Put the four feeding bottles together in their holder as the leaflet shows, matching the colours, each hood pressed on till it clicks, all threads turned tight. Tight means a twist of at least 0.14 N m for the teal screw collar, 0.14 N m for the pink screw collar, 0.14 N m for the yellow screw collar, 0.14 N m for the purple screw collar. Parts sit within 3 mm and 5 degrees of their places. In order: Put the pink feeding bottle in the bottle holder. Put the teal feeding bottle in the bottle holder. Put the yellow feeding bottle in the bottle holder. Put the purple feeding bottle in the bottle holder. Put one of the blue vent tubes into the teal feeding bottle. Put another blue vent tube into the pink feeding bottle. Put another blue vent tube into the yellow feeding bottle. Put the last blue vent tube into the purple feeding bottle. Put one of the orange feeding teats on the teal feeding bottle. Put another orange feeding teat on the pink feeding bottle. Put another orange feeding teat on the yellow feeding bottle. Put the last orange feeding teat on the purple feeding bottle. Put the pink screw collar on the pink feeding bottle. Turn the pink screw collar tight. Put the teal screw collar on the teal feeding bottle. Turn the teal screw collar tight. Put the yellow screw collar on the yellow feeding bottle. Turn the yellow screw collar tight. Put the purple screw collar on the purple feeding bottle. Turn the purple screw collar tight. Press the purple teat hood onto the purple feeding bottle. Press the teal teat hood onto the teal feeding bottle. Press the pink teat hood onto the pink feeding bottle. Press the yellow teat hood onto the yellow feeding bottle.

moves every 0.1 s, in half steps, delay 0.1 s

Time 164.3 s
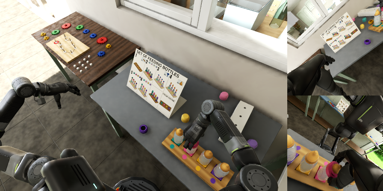C554 R540706324500600500423500436048t515514625i524577626m507577625r490541566l479539560e569649269 L383669374500600500427500431096t515512623i521394624m504394625r487393622l472396602e317653305

R503502497500586500500t502526495i499489498m499490497r500500497l500500497e529496436
R503502497500604500500t503536490i498484496m499484495
R501502499501616501500t503533491r500500497l501500497
R501502499503618500500t504534490i498481496m500482495r500500497l501501497e527490395
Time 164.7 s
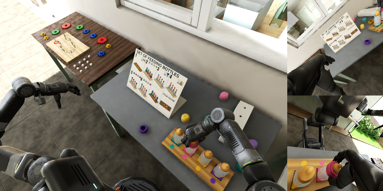C554 R540707324501600499402500481045t515517624i524576625m506576625r490540563l479539557e573650258 L383669374500600500427500431096t515512623i521394624m504394625r487393622l472396602e317653305

R501502499501616499500
R501502499500612500500r500500497l500500498e512478411
R500502500501602501500l500500498
R501502499503590500500r500501497l500500498e502474446
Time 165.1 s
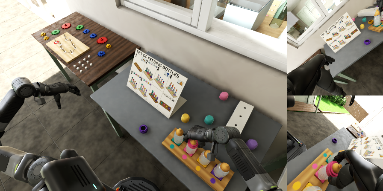C554 R540707323500600499423501563044t515517624i524576625m506576625r490540560l479540554e577648239 L383669374500600500427500431096t515512623i521394624m504394625r487393622l472396602e317653305

R501502499501580499500 Le501506507
R500502500501578499500l500501498
R500504500500578500500r499501498
R500502500500578500500
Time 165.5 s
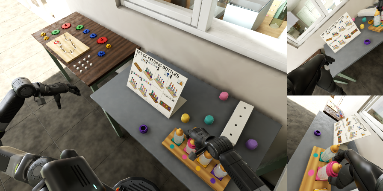C554 R540707323500600500468500595044t515517624i524576625m506576625r490541557l479540552e577644230 L383669374500600500427500431096t515512623i521394624m504394625r487393622l472396602e317654306

R500504500500580500500
R501502501500588500500
R501502501500594500500r500501499l500501500
R501504501499604499500
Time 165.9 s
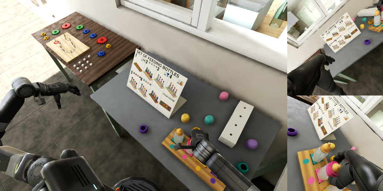C554 R540707323500600500523500597044t515517624i524576625m506576625r490542556l478541551e577644233 L383669374500600500427500431096t515512623i521394624m504394625r487393622l472396602e317654306

R501504501499614499500
R501502501499618499500e470480625
R501502501499614499500
R501502501499596499500
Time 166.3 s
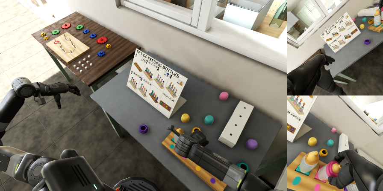C554 R540707323499600500584500555044t515517624i524576625m506576625r490543556l478542551e574643251 L383669374500600500427500431096t515512623i521394624m504394625r487393622l472396602e317654306

R500502500499574499500
R501502499497554500500e478492546
R501502499497538500500e481480534 Le500496503
R501502499497528500500e482468527
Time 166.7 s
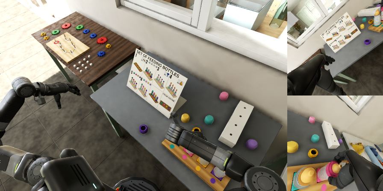C554 R540707324500600500599500510044t515517624i524576625m506576625r490543556l478542551e569642266 L383668374500600500427501431096t515512623i521394624m504394625r487393622l472396602e317653306

R500506497499524499500e485474521
R501500499500522500500
R503502500500522500500e490486510
R501502499499522501500e486478514
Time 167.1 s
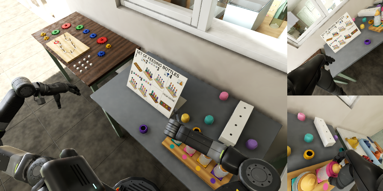C554 R540707324500600500600500494044t513517624i524576625m507576625r490543556l478542551e566638270 L383669374500600500427500431096t515512623i521394624m504394625r487393622l472396602e317654306

R501502499500522500500e486476514
R501502499500516500500t507535490m499482494
R501502499500510500500
R501502499500508500500
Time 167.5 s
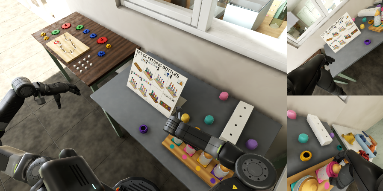C554 R540707324500600500598500482044t512517624i524576625m507576625r490543556l478542551e564636273 L383669374500600500427500431096t515512623i521394624m504394625r487393622l472396602e317653306

R501502499500508500500
R501502499500508500500
R501502499500508500500
R501502499500510500500t508535490e493486504
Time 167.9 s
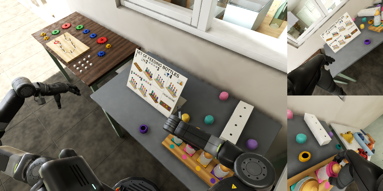C554 R540707324500600500598500478044t513517624i524576625m506576625r490543556l478542551e564636273 L383669374500600500427500431096t515512623i521394624m504394625r487393622l472396602e317653305

R501502499500498500500e500496497 Le500498503
hold
hold
hold
